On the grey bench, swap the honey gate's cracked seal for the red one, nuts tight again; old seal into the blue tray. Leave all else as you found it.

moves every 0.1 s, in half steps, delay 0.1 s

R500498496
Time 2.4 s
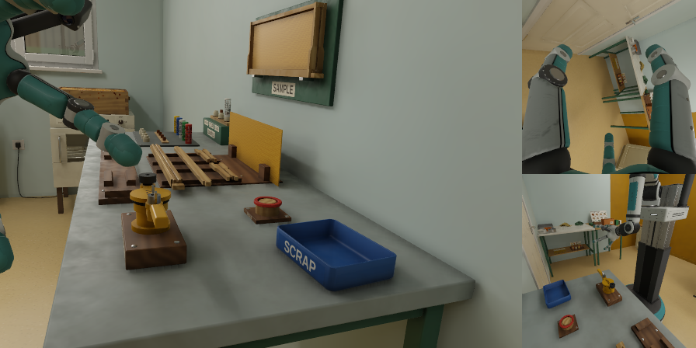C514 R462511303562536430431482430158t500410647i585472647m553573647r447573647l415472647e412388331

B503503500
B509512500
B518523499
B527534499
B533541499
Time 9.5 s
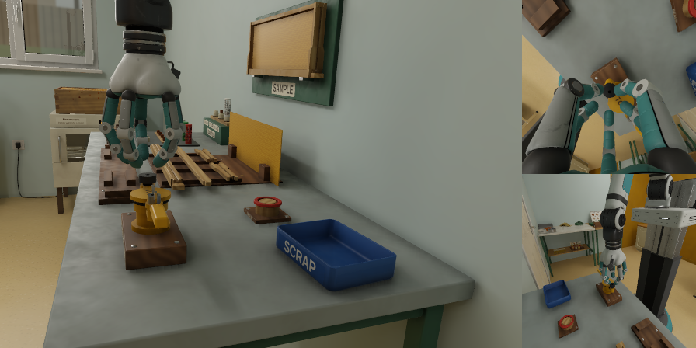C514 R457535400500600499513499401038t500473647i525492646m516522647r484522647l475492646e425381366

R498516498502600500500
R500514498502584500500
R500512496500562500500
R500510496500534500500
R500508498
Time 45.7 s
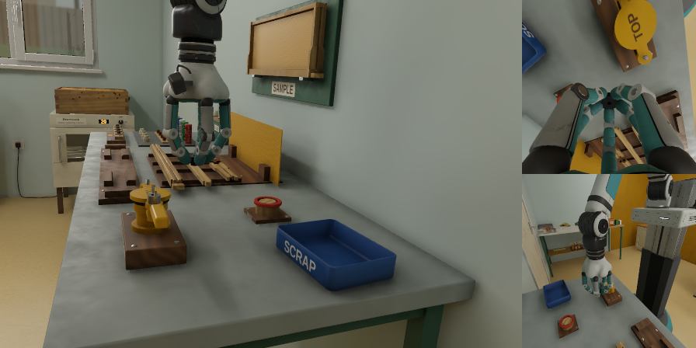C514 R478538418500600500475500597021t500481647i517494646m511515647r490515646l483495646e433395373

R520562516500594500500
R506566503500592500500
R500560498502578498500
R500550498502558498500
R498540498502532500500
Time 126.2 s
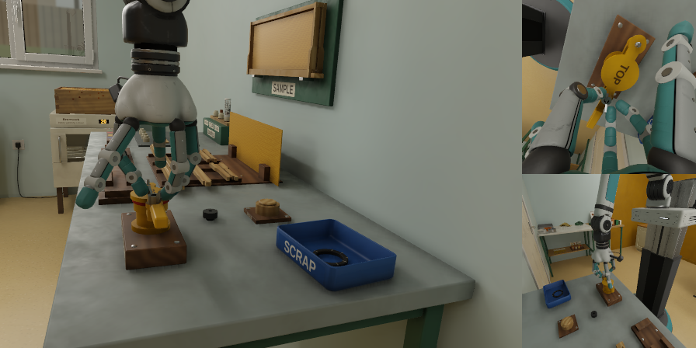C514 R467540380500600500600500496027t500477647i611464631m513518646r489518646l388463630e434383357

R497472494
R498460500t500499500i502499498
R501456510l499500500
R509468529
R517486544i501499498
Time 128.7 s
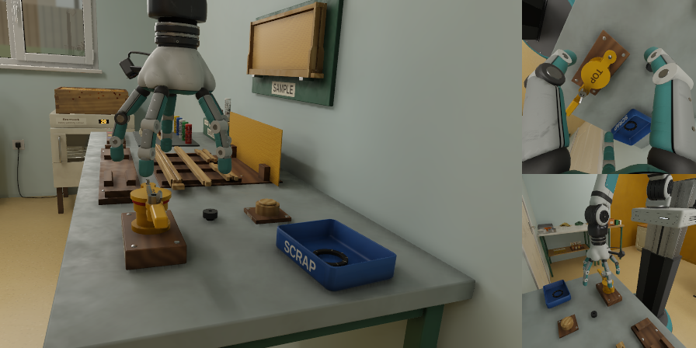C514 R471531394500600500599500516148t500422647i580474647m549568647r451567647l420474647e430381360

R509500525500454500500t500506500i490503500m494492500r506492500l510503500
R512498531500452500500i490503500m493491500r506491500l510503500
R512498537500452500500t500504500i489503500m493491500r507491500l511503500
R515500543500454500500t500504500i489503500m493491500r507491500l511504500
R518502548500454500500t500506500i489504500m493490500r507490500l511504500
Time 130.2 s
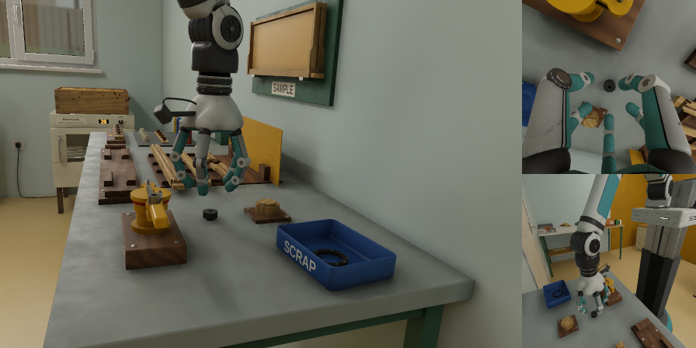C514 R481549421500600500506500600059t500455647i532490647m520527647r480527647l468490647e436405376

R498522496500454500500t500512500i495501500m497496500r503497500l505501500
R498516498500462500500t500511500
R500510498500474500500t500502499i495502499m497496499r503496499l504501499
R500504498502486500500t500506497i489504495m493491495r507490495l511504495
Rt500503500i500500499m500500499r500499500l500501500
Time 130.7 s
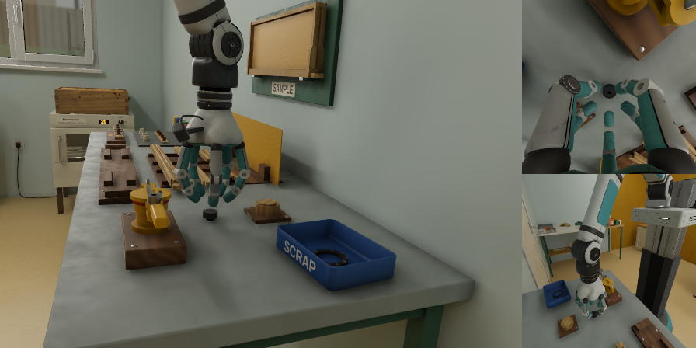C514 R480553421500600500476500597041t500467646i525492646m515521646r485521646l475491646e437409377

Rt500506499i496501498m498497498r502496498l504502498
Rt500509497i491503496m495492496r505493496l509503496
Rt500501501i504499502m502503502r497504502l496498502
hold
Rl491497504
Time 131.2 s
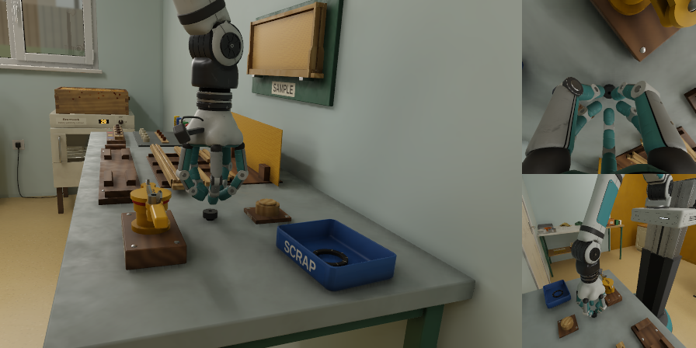C514 R480553421500600500476500597035t500473646i523493645m514519645r485520645l476492645e437409377

hold
Rt500499500r499501500
Rm501501500
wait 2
R498510498t500502500i498500500m499499500r501499500l502501500
R498524498t500502499i497501499m499498499r502498499l503501499
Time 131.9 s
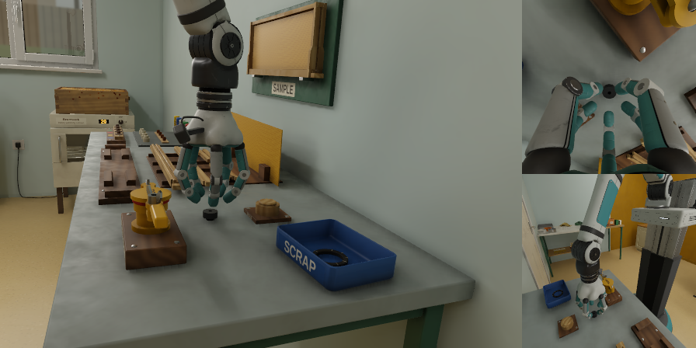C514 R480554421500600500476499597042t500471647i527491647m517523646r483523647l473491647e437409377

R498530496t500507497i490503496m494492496r506492496l510503496
R498526496500500498500t500502500i498501500m499498500r502498500l502501500
R498520498t500503499i496501498m497496498r503496498l505502498
R500512498t500507497i490503495m494492496r506492495l510503495
R500504498t500499501i501500501m501501501r499501501l499500501
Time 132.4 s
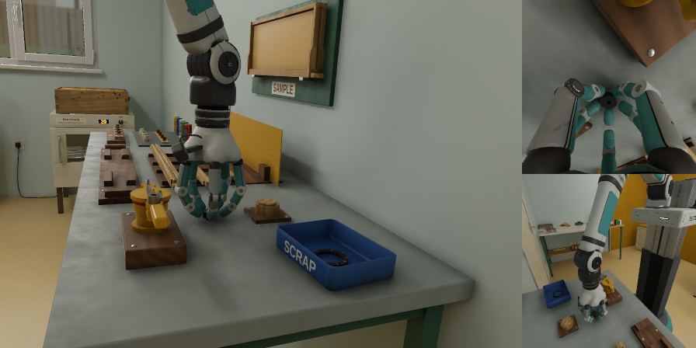C514 R480561421500600500476500597024t500479644i518494643m512516643r489516643l482494643e438415379

Rt500503499i496502499m497497499r503496499l504501499
Rt500495503i507498504m504505504r496505504l494498504
Rm503504502l495498502
Rm503504502l494498502
Ri502499501l497499501
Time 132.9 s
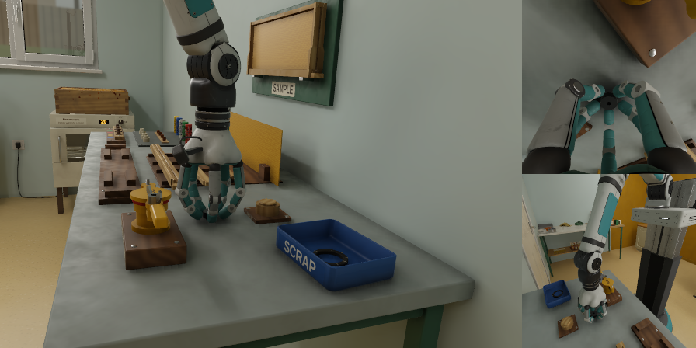C514 R480561421500600500476500597035t500474647i524492647m515520646r485520647l476492647e438415379

Rl499500500
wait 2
Rt500504500i496501500m498498500r502497500l503501500
Rt500507500i494502500m496495500r504495500l506502500
Rm495493500l509503500
Rt500506500i494502500m497496500r504495500l505502500
Rt500505500i494502500m497496500r504495500l506502500
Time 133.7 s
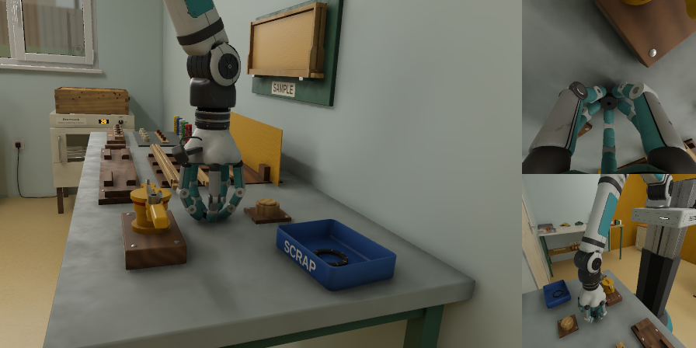C514 R480561421500600500476500597024t500480647i519494647m512516647r488516647l482494647e438415379

Rt500504497i495502497m497496497r503496497l504501497
Rt500507495i491503494m494491494r506491494l509503494
Rt500511493i486504491m491487491r509487490l514504491
R500494498t500510495i487504492m492488492r508488492l513504493
R500484496m492489493
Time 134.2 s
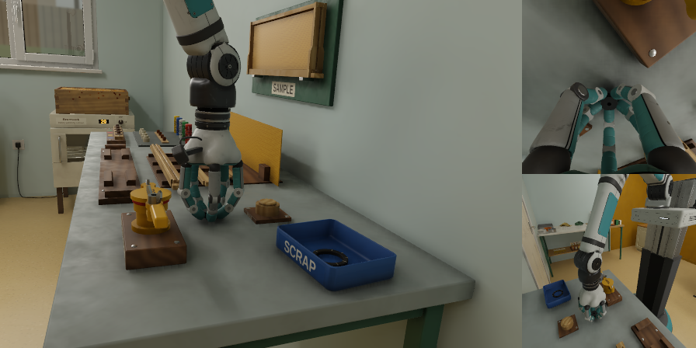C514 R480561421500600500476500597021t500481646i517494646m511515646r489515646l483494646e438415379

R498472496r507489493l512505494
R498460498
R500448498500492500500
R498438496500470502500
R495428494500448502500
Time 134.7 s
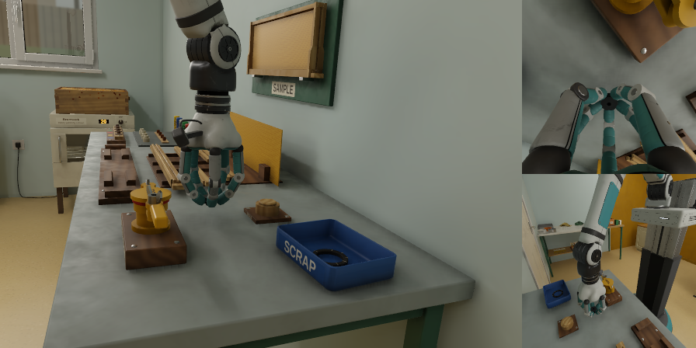C514 R480551420500600500471500596021t500481646i517494646m511515646r489515646l483494646e436405376

R488420487500426500500
R477422478500412500500
R462434466500408500500
R450450453498408500500
R441472444498406500500
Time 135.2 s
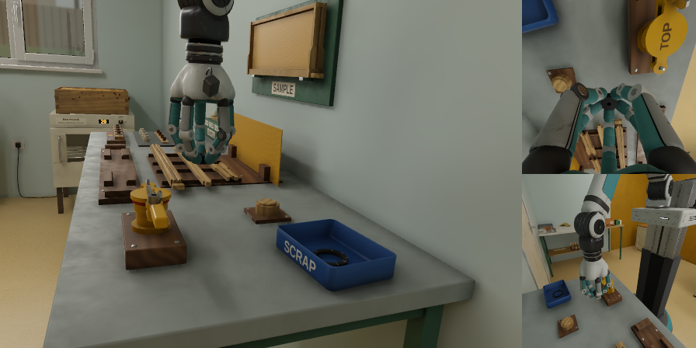C514 R474532415500600500413500549021t500481646i517494646m511515646r489515646l483494646e429387369

R439490444500406500500
R444500448500406500500
R453508457500414502500i488504494m494488493l512505493
R468520469500430502500
R482528480500452500500
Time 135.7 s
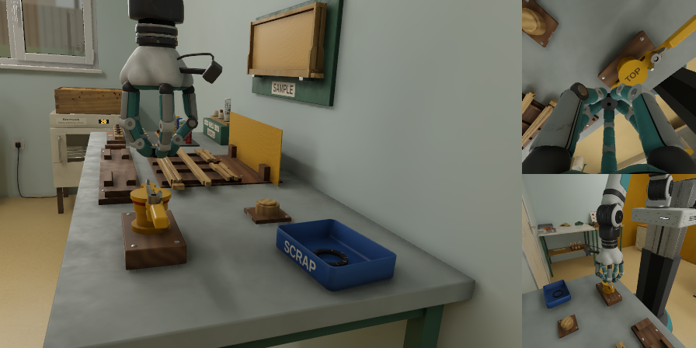C514 R458532402500600500407500462021t500481646i517494646m511515646r490515646l483494646e424381366

R493524491500476500500
R498516496
hold
hold
hold
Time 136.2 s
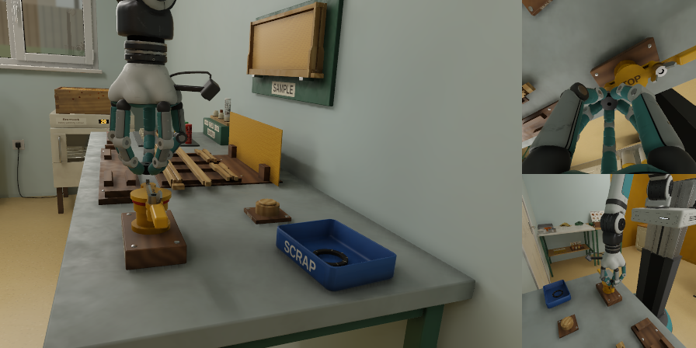C514 R458537401500600500412500452021t500481646i517494646m511515646r490515646l483495646e426383367

hold
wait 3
R498504498t500510495i488505493m492489493r506488493
R498510498
R500514498
R500512498
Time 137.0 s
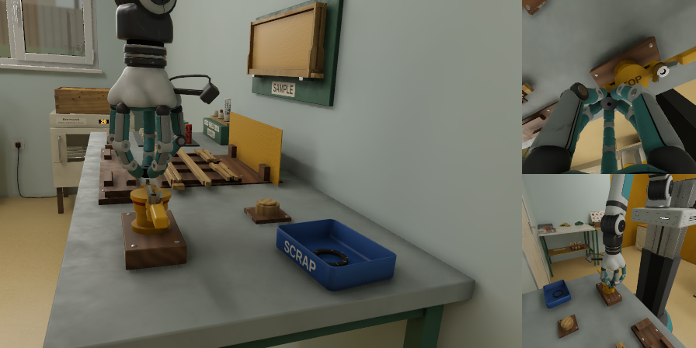C514 R457539401500600500412500453021t500481646i517494646m511515646r489515646l483494646e427384368

R500508498
R498506496
hold
hold
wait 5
R498500496500516500500
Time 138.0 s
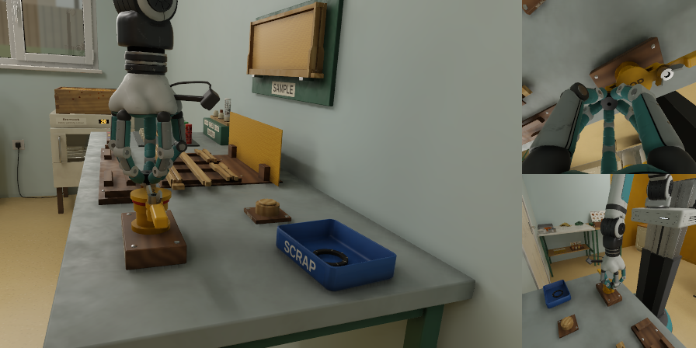C514 R458540401500600500412500453021t500481646i517494646m511515646r489515646l483494646e427385369

R498500496500538500500
R498500496500566500500
R498500496500590500500
R498500496500600500500m494488493
R498500496500602500500
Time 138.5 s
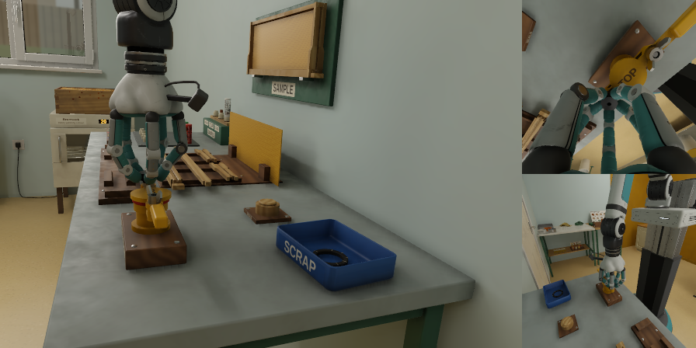C514 R458540401501600500401501516021t500481646i517494646m511515646r489515646l483494646e427385369

R500500496500602500500
R500500496500602502500
R500500496500602502500
R500500496500602500500
R498500496500600500500
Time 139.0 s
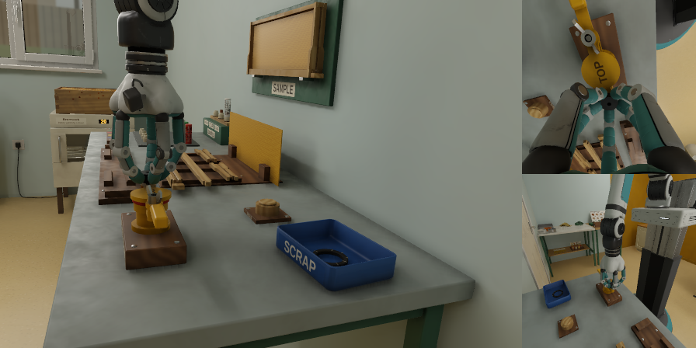C514 R458540401500600500457500590021t500481646i517494646m512515646r490515646l483495646e427386369

R498500496500600500500
R500500496500602500500
R500500496500602500500
R498500496500602500500t500511495m492489493r505488493l511503494
R498500496500602500500
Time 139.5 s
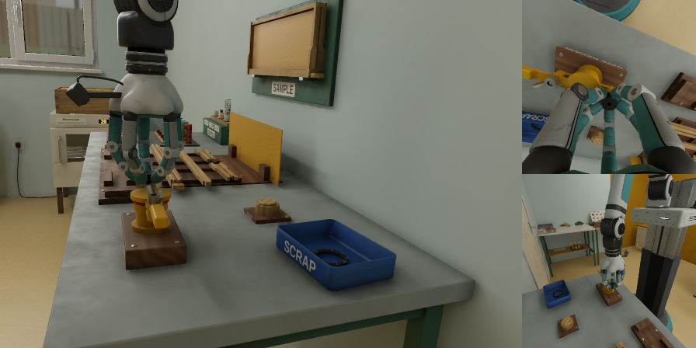C514 R458540401500600500541500591021t500481646i517494646m512515646r490515646l483495646e427386369

R500500496500600500500
R500500496500600500500
R498500496500602500500
R498500496500602500500
R498500496500602500500
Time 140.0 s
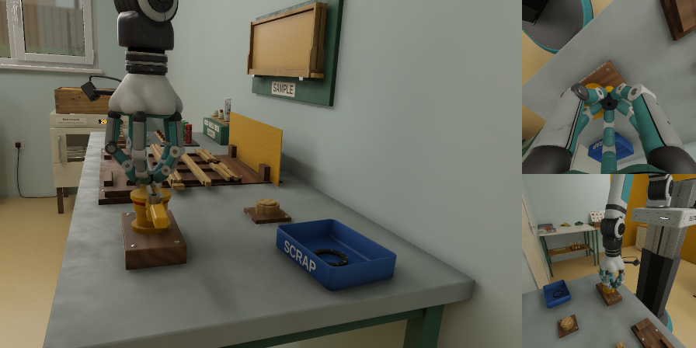C514 R458540401500600500598500518021t500482647i517494646m511515646r489515646l483494646e427386369

R498500496500602498500
R498500496500600498500
R498500496500600500500
R498500496500602500500
R498500496500602500500
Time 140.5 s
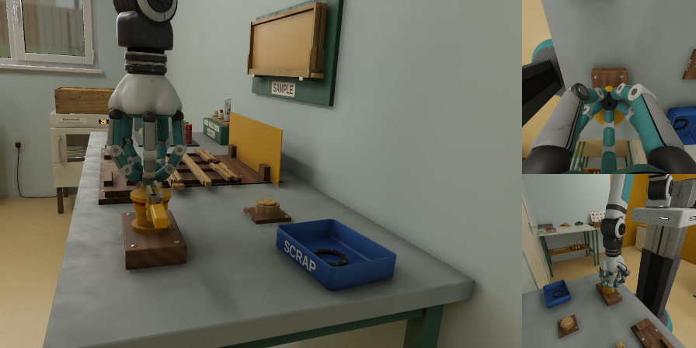C514 R458540401500600500564500423021t500482647i517494646m511515646r489515646l483494646e427386369

R498500496500600500500
R498500496500600500500
R498500496500602498500
R498500496500602498500
R498500496500582500500
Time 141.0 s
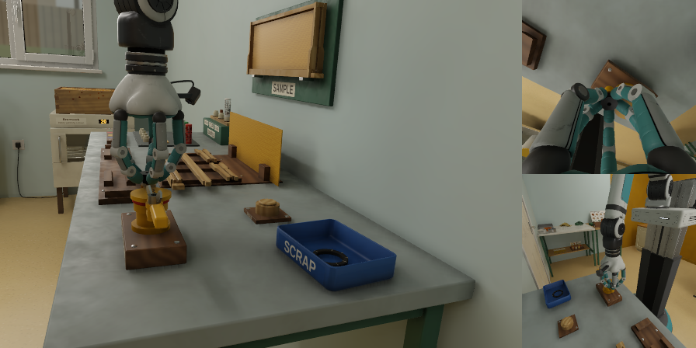C514 R458540401500600500483500401021t500482647i517494646m511515646r489515646l483494646e427386369

R498500496500542500500
Rt501511494m493488493l511505494
hold
hold
R498500496500496500500t500506497i494502497m496493496r503493497l506503497
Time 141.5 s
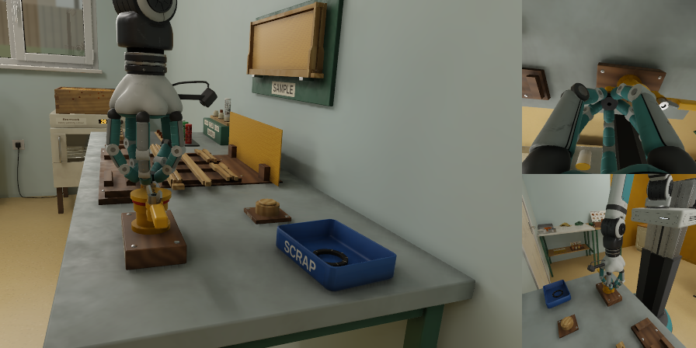C514 R458540401501600500456500410021t500482646i517494646m511515646r489515646l483494646e427386369

R498500496500494500500t500501500i499500500m500499500r500499500l501500500
R498500496500488502500t500499500i501500500m500501500r500501500l499500500
R498500496500478502500m500501500r500501500l499500500
R498500496500458500500t500499499i500500499m500500499r499501499
R498500496500438500500i501499500m501501500l499500500
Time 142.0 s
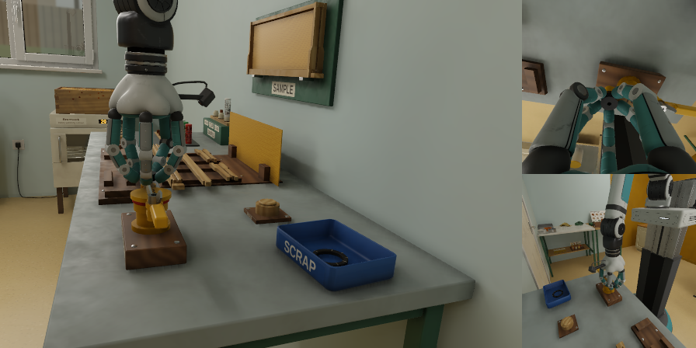C514 R457541401500600500479500402025t500479647i520494647m511517646r488516646l482493647e427386369

R500498496500420500500t500496500i504498500m503503500r497504500l496499500
R500498498500406500500t500495500i505497499m505505500l493499499
R500498498500398500500i505497499m503503500r497504501l495499500
R500498498500396500500i502499500
R500498498500396500500
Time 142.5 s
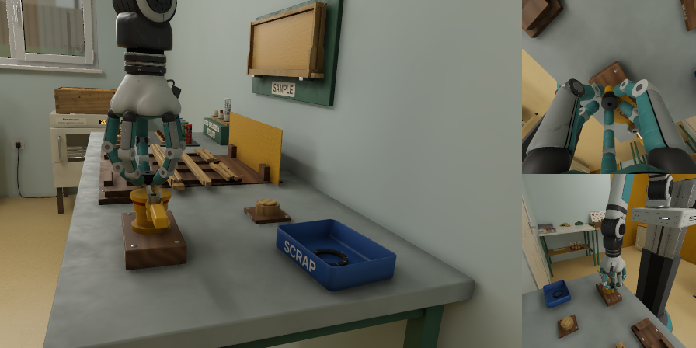C514 R457541401500600499565499424035t500474646i525492646m515521646r485520647l476492646e427386369

R500498498500394502500
R500498498500394502500
R500498496502398500500
R500498496502400500500
R500496498500398500500
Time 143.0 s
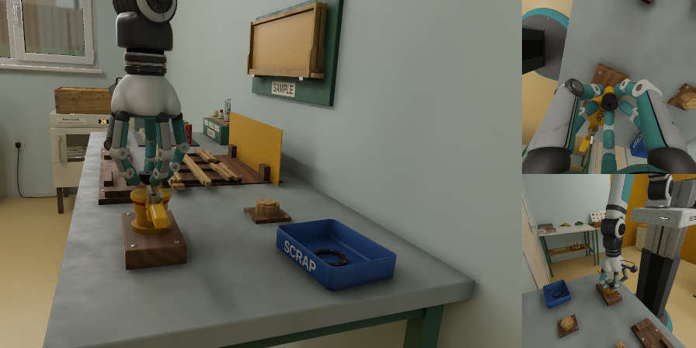C514 R457541401500600500600500502035t500474646i525492646m515521646r485520647l476492646e427386369

R500498498500398500500
R498498498500398500500
R498498496500396500500
R500498498500396500500
R500498498500398500500
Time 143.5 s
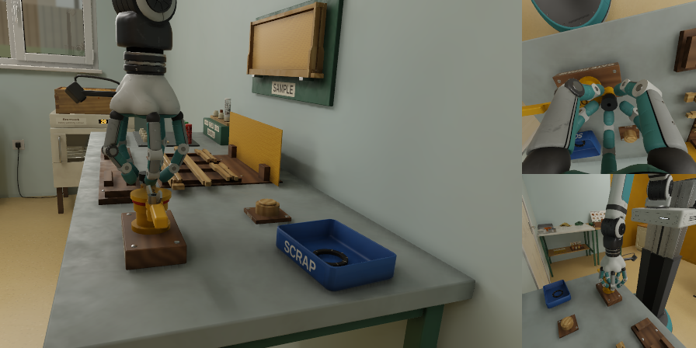C514 R458540401500600500545500589035t500474646i525492646m515521646r485520647l476492646e427385369

R500498496500398500500
R500498496500398500500
R500498498500400500500
R500498498500398500500
R498498498500396500500
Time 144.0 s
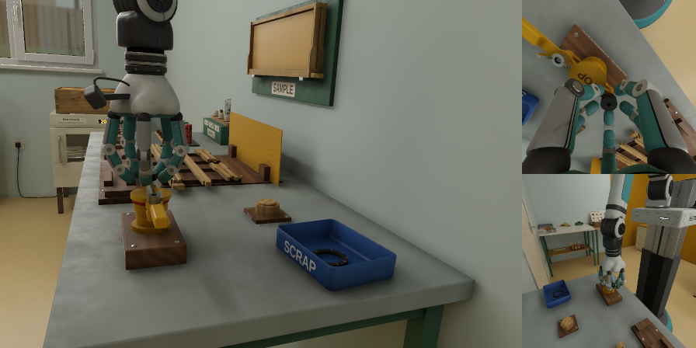C514 R458540401500600500452500587035t500474646i525492646m515521646r485520647l476492646e427386369

R498498496500394500500
R500498496500394500500
R500498498500396500500
R500498498500398500500
R500498498500398500500
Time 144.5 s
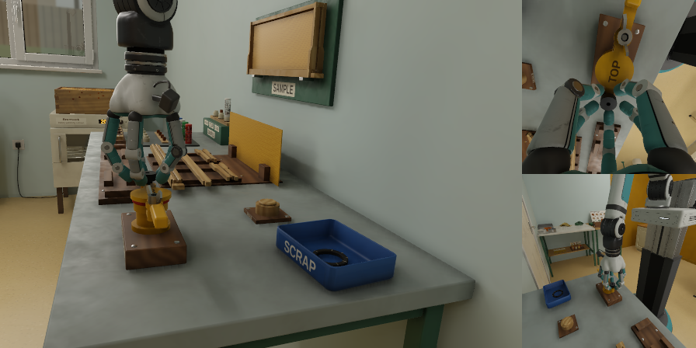C514 R458540401500600500401500517035t500474646i525492646m515521646r485520647l476492646e427386369

R500498496500400500500
R500498496500404500500
R500498498500438500500
R500498498502478500500
R498498498502496500500
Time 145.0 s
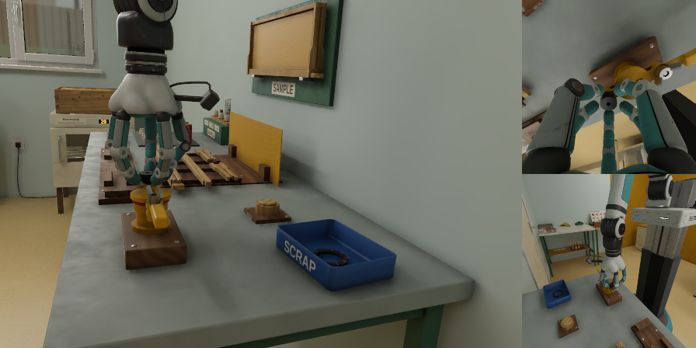C514 R458540401500600500412500452035t500474646i525492646m515521646r485520647l476492646e427386369

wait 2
R500498496
Rt500503500i497501500m499498500r502498500l503501500
R500498496500504500500t500506500i494502500m497495500r504495500l506502500
R500498498500508500500t500510500i491503500m495493500r506492500l509503500
R500498498500514500500t500505500i495502500r503496500l505502500
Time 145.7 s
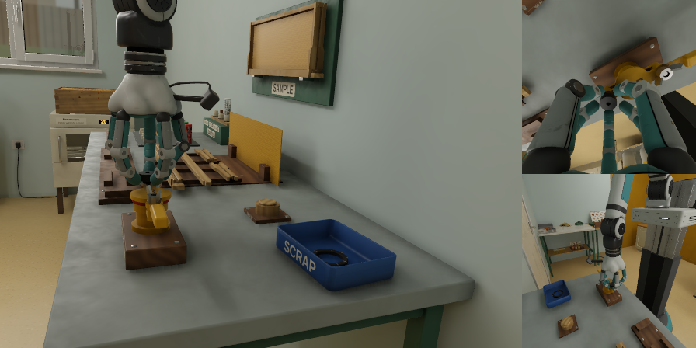C514 R458540401500600500411500454029t500478647i521493647m514519646r487518647l479493647e427385369

R498498498500528500500t500499500i495502500r503495500l505502500
R498498496500548500500t500503498i497501498m498498498r502496497l504501498
R498500496500568500500t500508496i492503495m495494496r505492495l509502495
R500500496500588500500t500512494i488505492m492491493r507488492l513504492
R500498496500600500500t500512494i487505492m492490493r508488492l514504491
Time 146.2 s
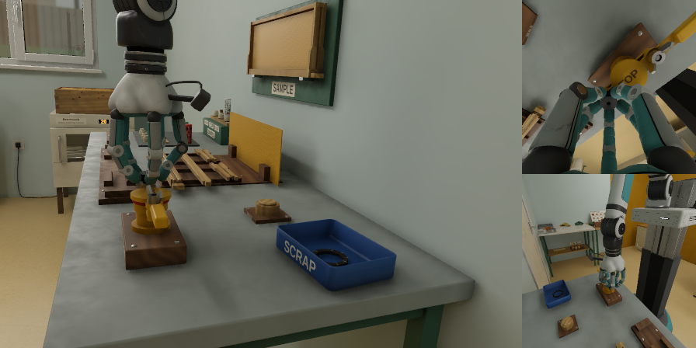C514 R458540401500600500400500497022t500480647i517494646m512515646r490515647l482494647e427386369

R498498496500606500500t500511495l514504493
R498496496500606500500i488505494m493490494r507487492l514503493
R498496496500606500500
R498498496500606500500
R498498496500606500500
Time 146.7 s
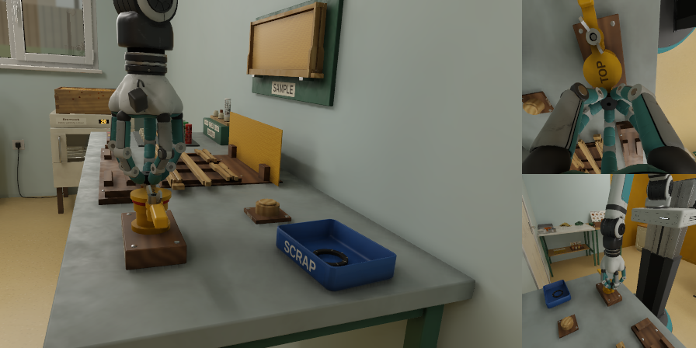C514 R458540401500600500452500588021t500481647i517494646m511515646r490515646l482494647e427386369

R500498496500606500500
R500498496500606500500
R498498496500606500500
R498498496500606500500
R498498496500604500500
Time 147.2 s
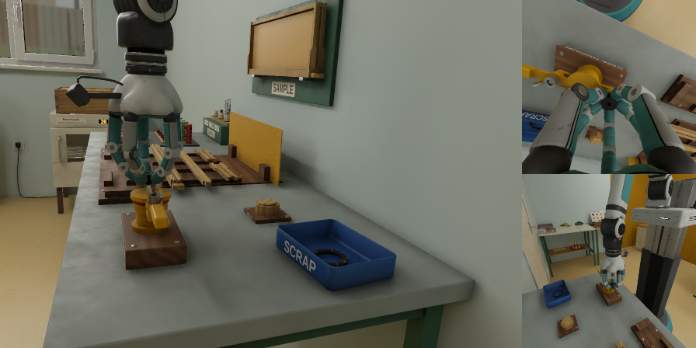C514 R458541401500600500549500587021t500481647i517495646m511515646r490515647l483495646e427386369

R498498496500604500500
R498498496500606500500
R500498496500606500500
R500498496500606500500i488504493r506486493
R498498496500606500500
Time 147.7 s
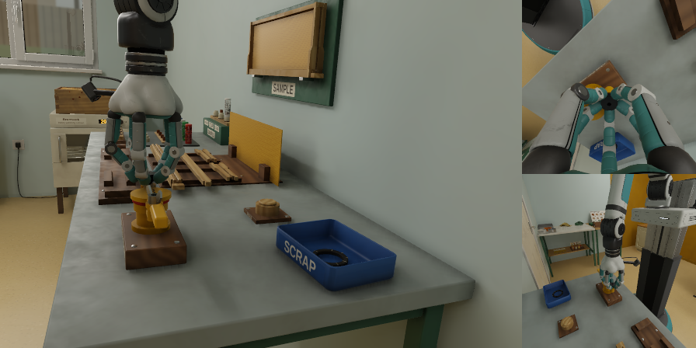C514 R458541401500600500599500516021t500481647i517495646m511515646r490515646l483495646e427386369

R498498496500606498500
R498498496500606498500
R498498496500606500500
R500498496500606500500
R500498496500606500500i487504493m494489493r505486492l513503493
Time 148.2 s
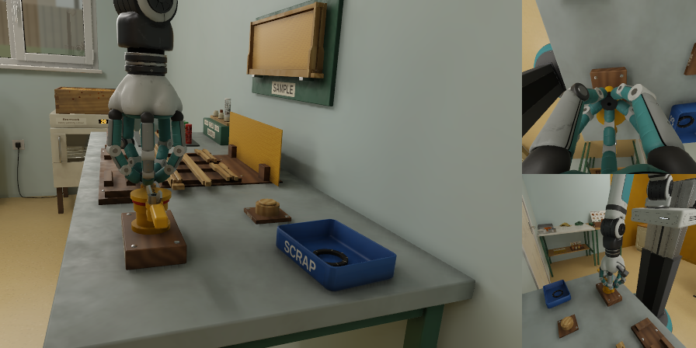C514 R458541401500600499558500419021t500481647i517494646m511515646r490515647l483494646e427386369

R498498496500606500500
R498498496500606498500
R498498496500604498500
R498498496500598500500
R500498496500562500500
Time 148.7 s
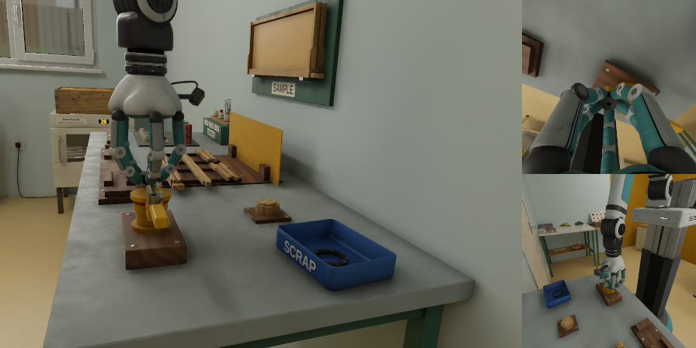C514 R458541401500600500473500404021t500481647i517494646m511515646r490514646l483494646e427386369

hold
R498498498500502500500
hold
Rt500508496i490503495m496492496r504490495l510503495
R500498496500498500500t500503499i497501499m498497499r501497499l503501499
R500498496500494500500t500499500i501500500m500501500r500501500l499500500
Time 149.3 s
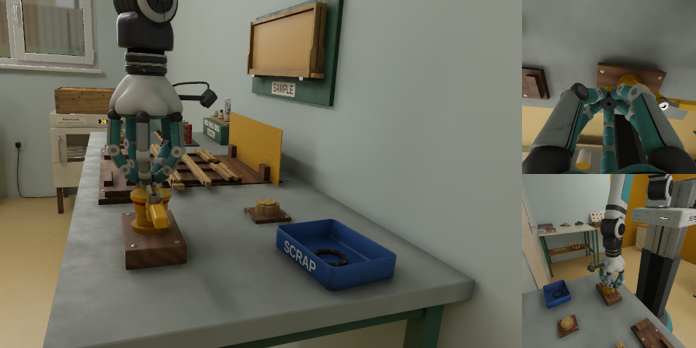C514 R458541401500600500456500410021t500481647i517494646m511515646r489514647l483494647e427386369

R500498496500488500500
R498498498500480500500t500499499m501500499r500501499
R498498498500460500500i501499499m501500499r499501499l499500499
R500498498500440500500t500497500i503499500m502502500r498502500l497500500
R500498498500420500500t500495500i505497499m504505500r496505500l494499499
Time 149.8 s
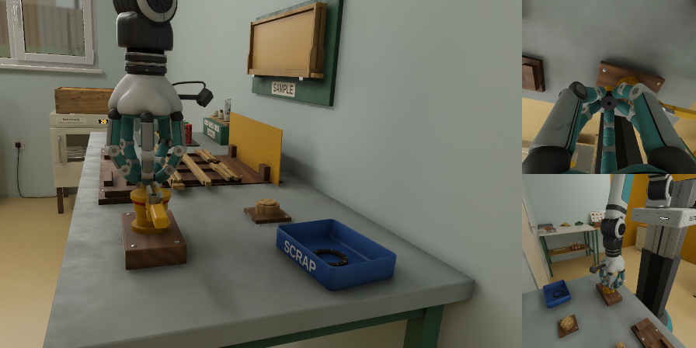C514 R458541401500600500486500401026t500478647i520494646m512517646r488516646l480493647e427386369

R500498498500402500500t500496500i505497500l494499500
R500498496500396500500i503499500m502503501l496499500
R500498496500394500500
R500498498500394502500
R500498498500394502500
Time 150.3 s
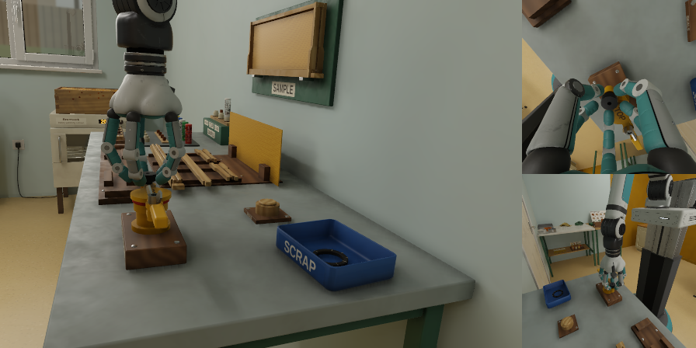C514 R458541401500600499567499426036t500475647i525492646m516521647r485520646l475492646e427386369

R500498498502396500500
R500498498502396500500
R500498496500394500500
R500498496500394500500
R498498498500394500500
